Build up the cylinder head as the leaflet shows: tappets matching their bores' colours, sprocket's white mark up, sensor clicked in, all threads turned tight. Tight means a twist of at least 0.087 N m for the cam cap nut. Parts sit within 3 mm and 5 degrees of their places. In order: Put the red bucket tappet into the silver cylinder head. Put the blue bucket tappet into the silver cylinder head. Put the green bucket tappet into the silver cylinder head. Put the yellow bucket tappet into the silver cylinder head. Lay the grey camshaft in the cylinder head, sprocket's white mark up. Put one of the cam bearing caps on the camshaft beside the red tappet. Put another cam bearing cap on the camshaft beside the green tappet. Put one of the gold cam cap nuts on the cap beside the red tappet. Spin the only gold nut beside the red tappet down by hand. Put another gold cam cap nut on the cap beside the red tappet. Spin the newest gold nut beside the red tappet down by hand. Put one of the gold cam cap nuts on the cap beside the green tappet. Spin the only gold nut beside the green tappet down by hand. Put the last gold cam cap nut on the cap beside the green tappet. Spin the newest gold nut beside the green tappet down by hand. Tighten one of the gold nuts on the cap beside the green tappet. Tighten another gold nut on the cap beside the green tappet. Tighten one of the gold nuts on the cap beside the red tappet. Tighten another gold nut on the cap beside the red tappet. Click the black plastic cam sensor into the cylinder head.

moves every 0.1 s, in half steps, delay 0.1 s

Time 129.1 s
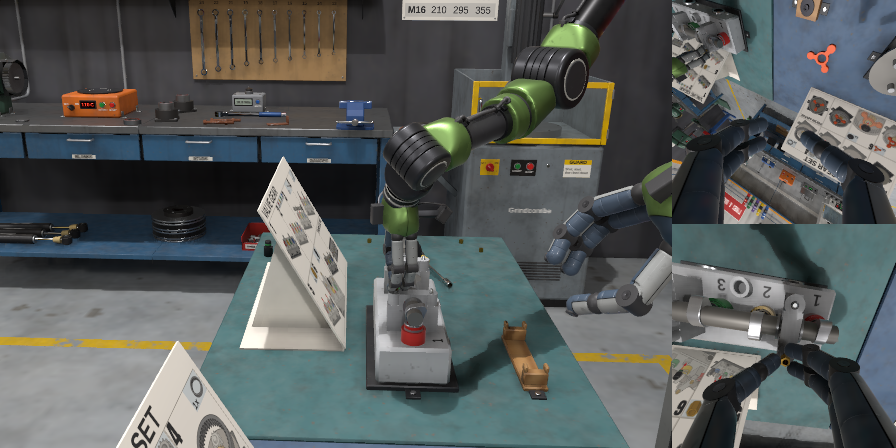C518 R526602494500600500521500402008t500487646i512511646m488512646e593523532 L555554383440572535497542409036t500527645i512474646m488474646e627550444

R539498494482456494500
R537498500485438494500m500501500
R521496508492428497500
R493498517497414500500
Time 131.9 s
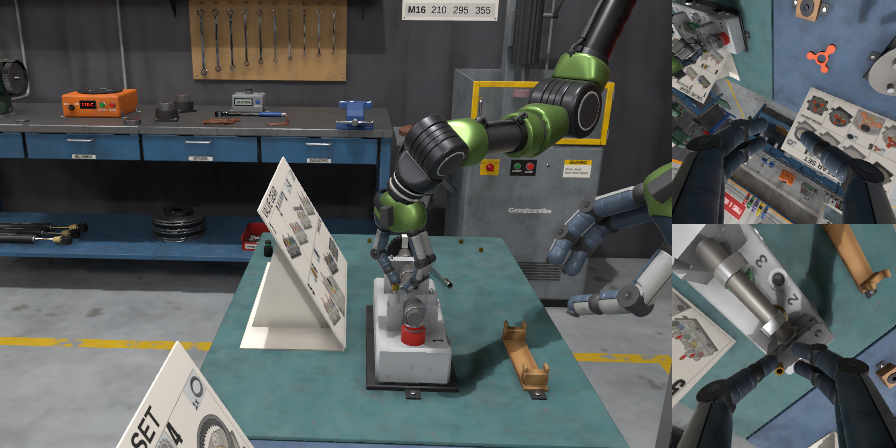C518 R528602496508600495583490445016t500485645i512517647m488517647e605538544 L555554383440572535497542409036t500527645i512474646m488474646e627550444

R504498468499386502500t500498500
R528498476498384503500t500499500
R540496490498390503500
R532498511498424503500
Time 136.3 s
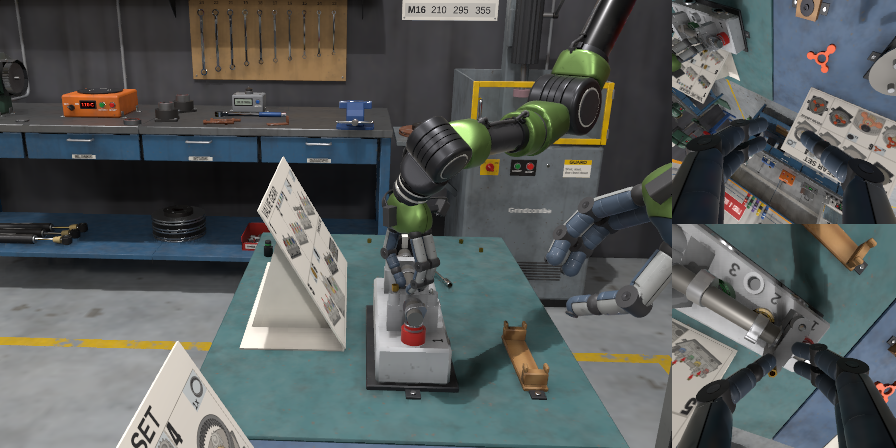C518 R531602494506600493563491423017t500483646i512517647m488517647e604536541 L555554383440572536497542409036t500527645i512474646m488474646e627550444

R466498495500388500500t500498500
R482498477500386503500
R504498468499386502500
R529498474499386502500
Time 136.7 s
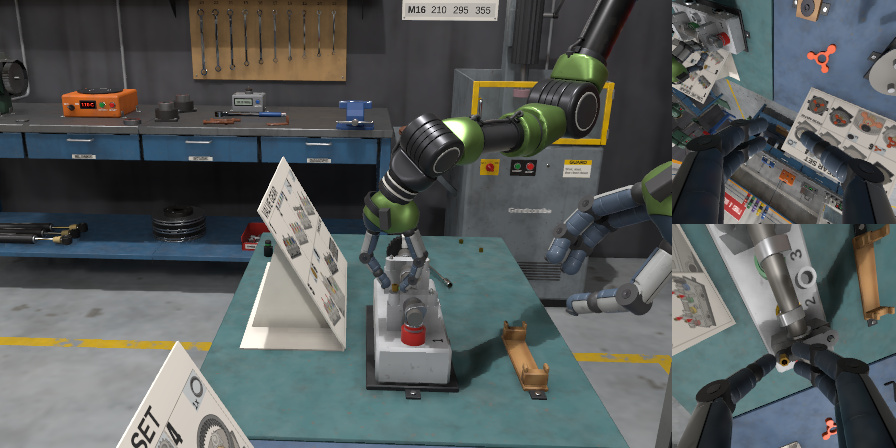C518 R525602494510600498597490477017t500483645i512517647m488517647e604538545 L555554383440572535497542409036t500527645i512474646m488474646e627550444

R540496490499392502500
R532498511498422503500
R511498523499466502500
R494500518498526499500
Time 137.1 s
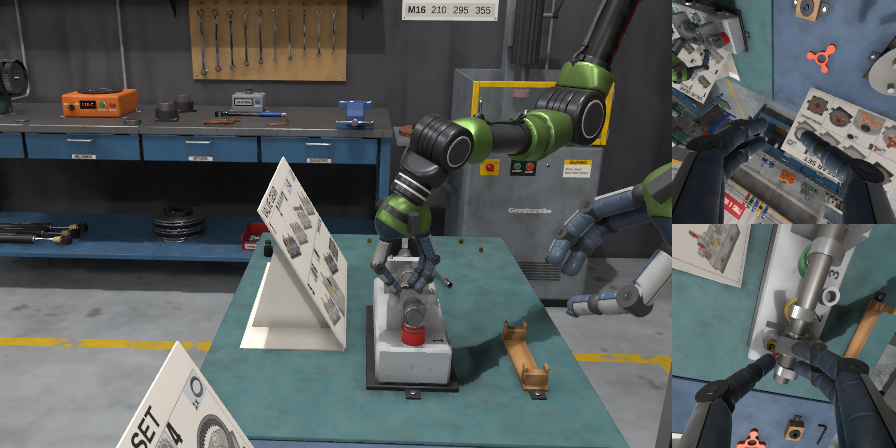C518 R530602491508600504592491538018t500482645i512517647m488517647e610543550 L555554383440572536497542409036t500527645i512474646m488474646e627550444

R485500507498574499500
R485500507500604500500
R490502510502616501500
R498500513503618500500
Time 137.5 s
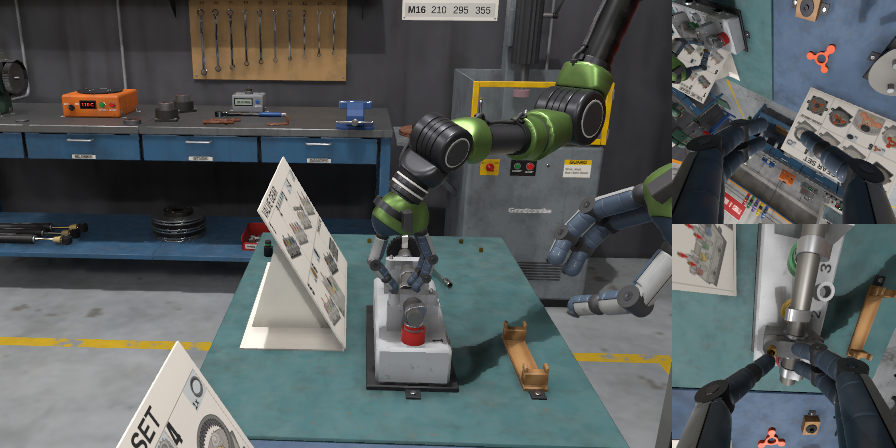C518 R528602492509600500599491511019t500482645i512517647m488517647e608542548 L555554383440572536497542409036t500527645i512474646m488474646e627550444

R509500512503618500500
R515498503503618500500
R518498493502612501500t500504499
R520498497502580501500
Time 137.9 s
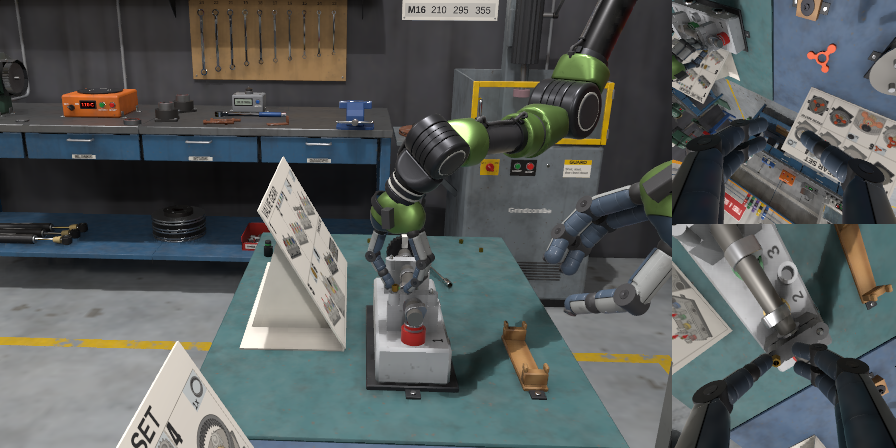C518 R528602494508600494582490444021t500479646i512517647m488517647e604537543 L555554384440572535497542409036t500527645i512474646m488474646e627550444

R521498508502536501500t500505499
R503498520500476500500t500506499
R482498524500428500500t500504499
R465498514500398500500t500500499
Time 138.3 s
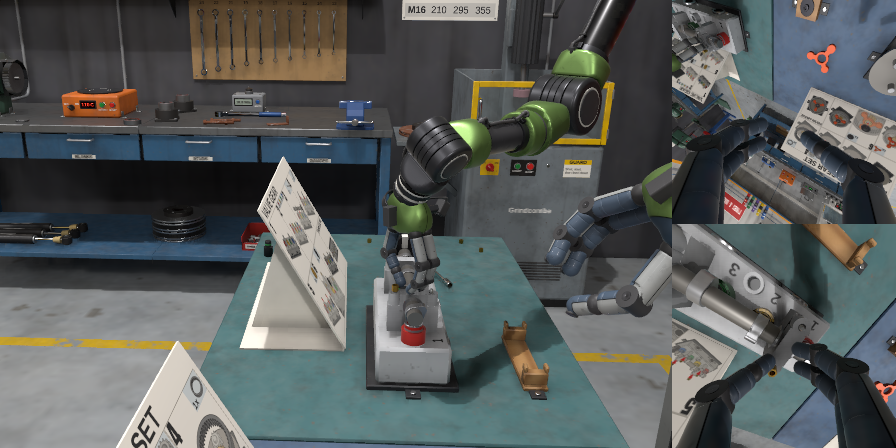C518 R531602494505600493563491423017t500483645i512517647m488517647e604536541 L555554383440572536497542409036t500527645i512474646m488474646e627550444

R466498495502386501500t500498500
R482498477500384503500
R504498468499384502500
R529498474499386502500
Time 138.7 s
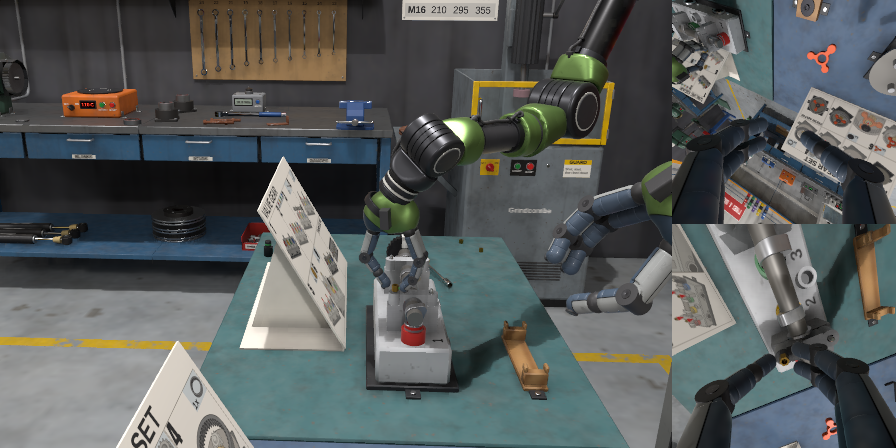C518 R525602494509600498597491477018t500483645i512517647m488517647e605538545 L555554384440572535497542409036t500527645i512474646m488474646e627550444

R541498488499392502500
R536498499499424502500
hold
R506498502497488500500
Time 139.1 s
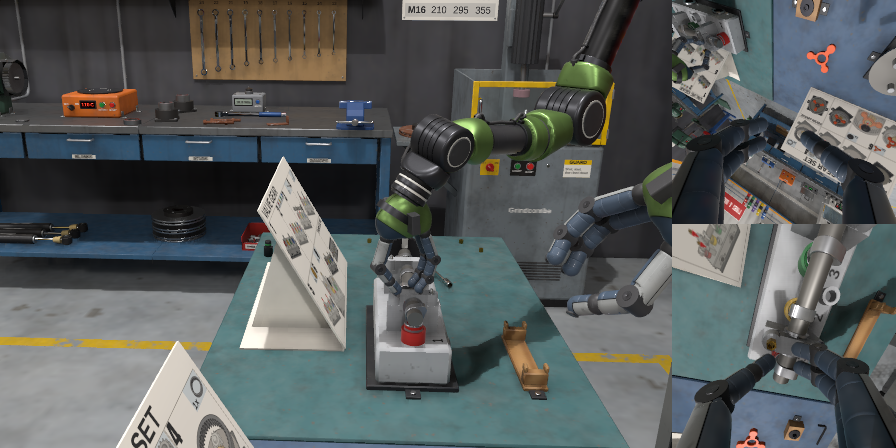C518 R530602491508600504592491539018t500482645i512517647m488517647e610543549 L555554383440572536497542409036t500527645i512474646m488474646e627550444

hold
hold
R498498513
R496498522500506500500
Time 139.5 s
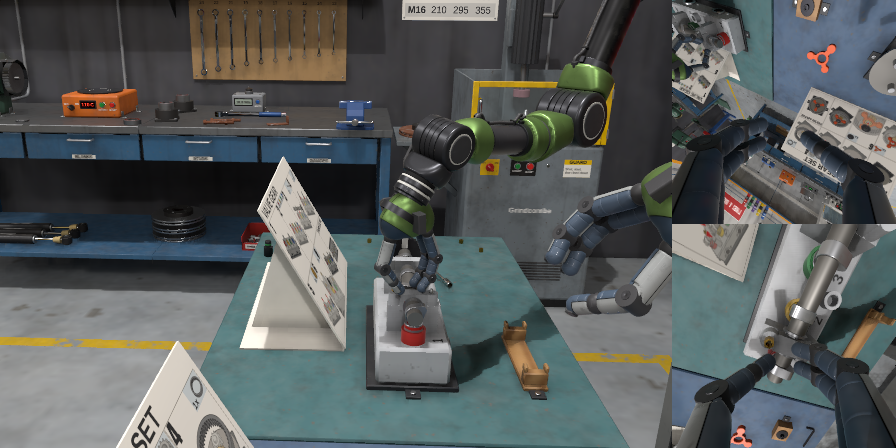C518 R531602491508600503590492544018t500482645i512517647m488517647e610543550 L555554383440572536497542409036t500527645i512474646m488474646e627550444

R490498520500538500500
R487498508501576498500
R485500504501604498500
R488500509503614500500
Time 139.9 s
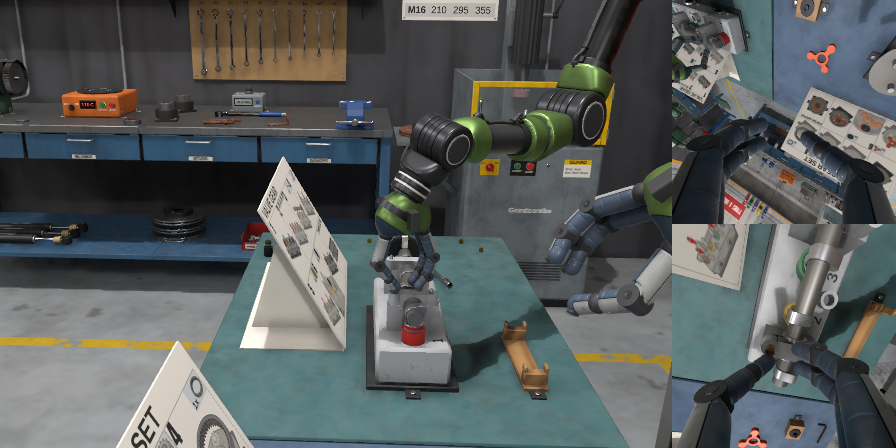C518 R529602492509600501596491526019t500481645i512517647m488517647e609543550 L555554383440572535497542409036t500527645i512474646m488474646e627550444

R498502513502618501500
R509500512502618501500
R515500503502618501500t500503500
R518498493503610500500
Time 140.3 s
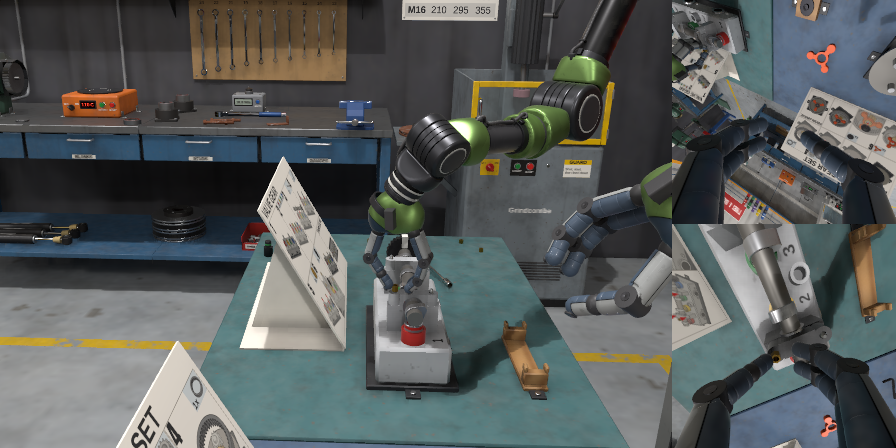C518 R527602493508600495591490459021t500479646i512517647m488517647e606539544 L554554383440572535497542409036t500527645i512474646m488474646e627550444

R522498497503578500500t500505499
R522498507503534500500t500506499
R503498520500474500500
R481498523500426500500t500504499
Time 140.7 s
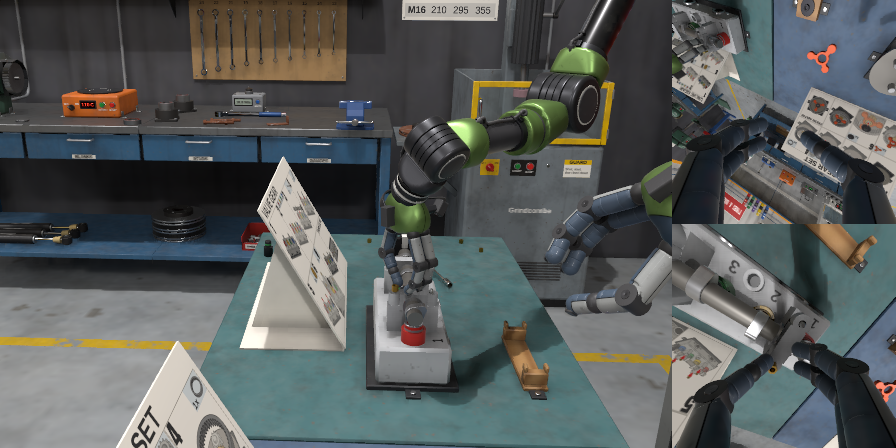C518 R530602493505600493560491420019t500481646i512517647m488517647e603535540 L555554383440572536497542409036t500527645i512474646m488474646e627550444

R465498514500398500500t500499500
R466498495500388500500
R482498477499386502500
R504498468499384502500
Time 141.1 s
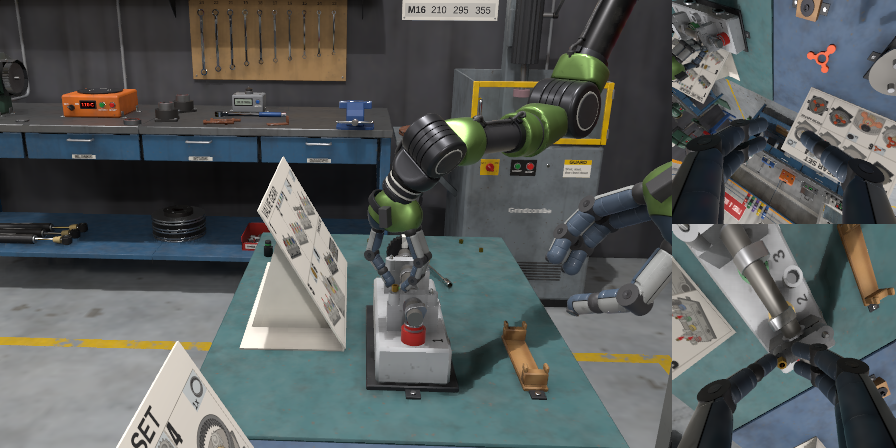C518 R526602495509600496591490460017t500483645i512517647m488517647e604538544 L555554383440572535497542409036t500527645i512474646m488474646e627550444

R529498474499384502500t500499500
R543498489499390502500
R532498511498424503500
R511498523497468500500
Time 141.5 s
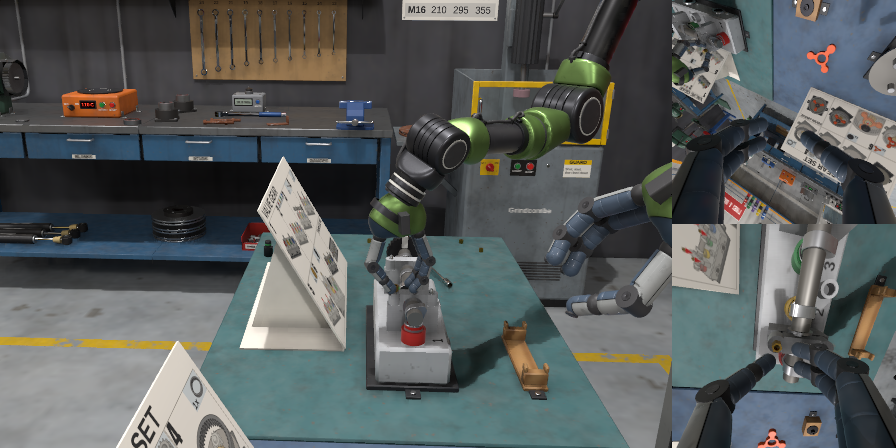C518 R529602491509600503596490527018t500482646i512517647m488517647e608541548 L555554383440572536497542409036t500527645i512474646m488474646e627550444

R494500518497528500500
R485500507498574499500
R485500504501604498500
R488500509503614500500
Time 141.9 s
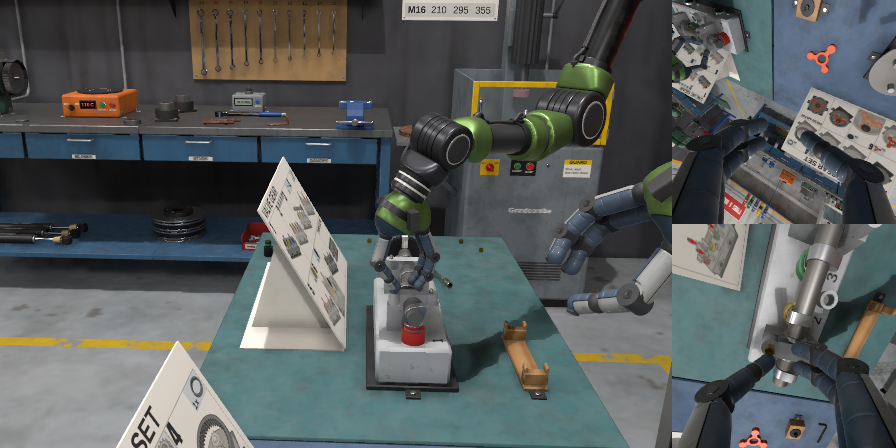C518 R529602492509600501596491526018t500482645i512517647m488517647e610543550 L555554383440572535497542409036t500527645i512474646m488474646e627550444

R499500512503618500500
R509502512502618501500
R515502503502618501500
R519500494503610500500t500504499
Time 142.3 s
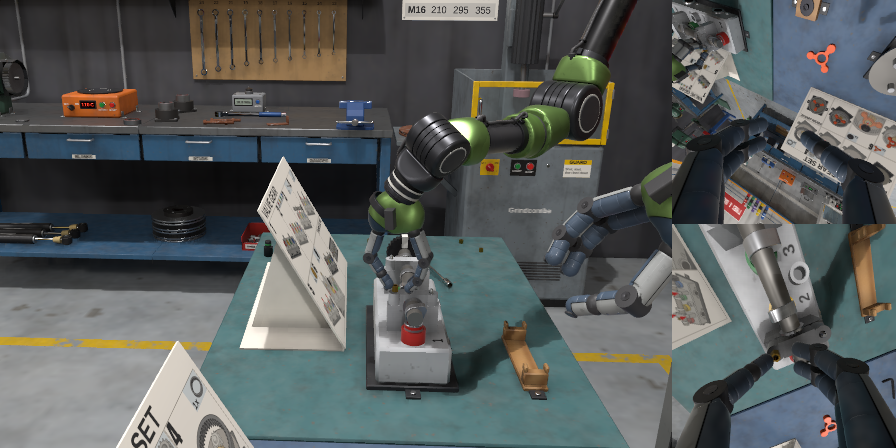C518 R527602493508600495591490459021t500479646i512517647m488517647e605539544 L555554383440572535497542409036t500527645i512474646m488474646e627550444

R522498497503578500500
R521498508503534500500t500506499
R503498520500476500500
R481498523500428500500t500504499
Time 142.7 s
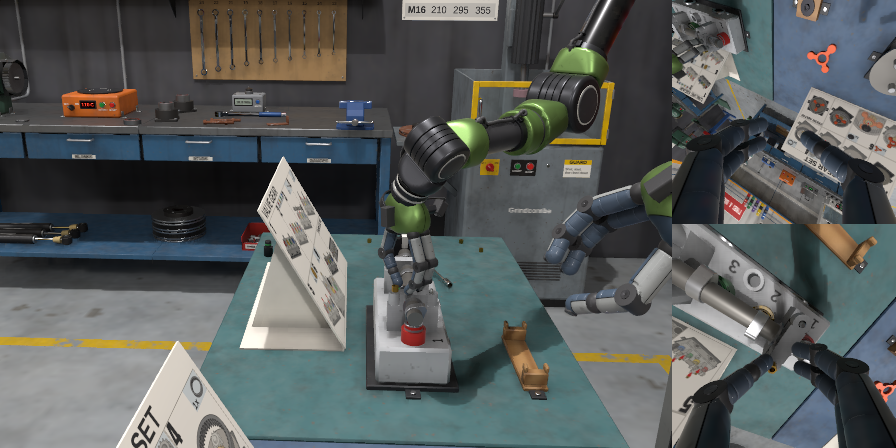C518 R530602493505600493560491421019t500481646i512517647m488517647e603535540 L555554383440572536497542409036t500527645i512474646m488474646e627550444

R466498512500398500500t500500499
R466498495500388500500t500498500
R482498477499386502500
R504498468499384502500
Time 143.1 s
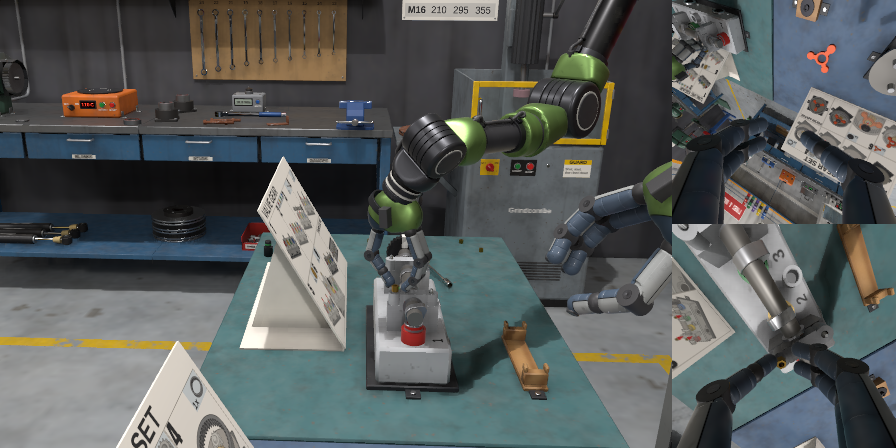C518 R526602495509600496591490460017t500483645i512517647m488517647e604538544 L555554383440572535497542409036t500527645i512474646m488474646e627550444

R529498474498384503500
R542498491498392503500
R532498511498424503500
R512498524499468502500
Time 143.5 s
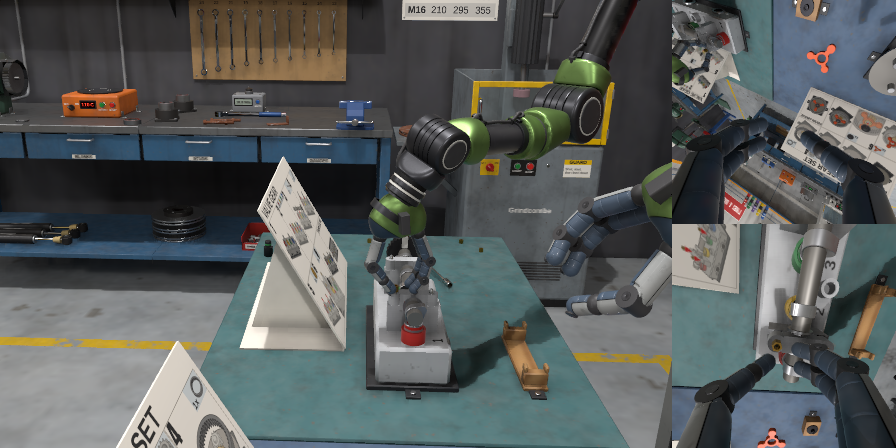C518 R529602490509600503596491527018t500482645i512517647m488517647e608542548 L555554383440572536497542409036t500527645i512474646m488474646e627550444

R494498518500526500500
R485500507500574497500
R485500504501604498500
R490502507500614500500
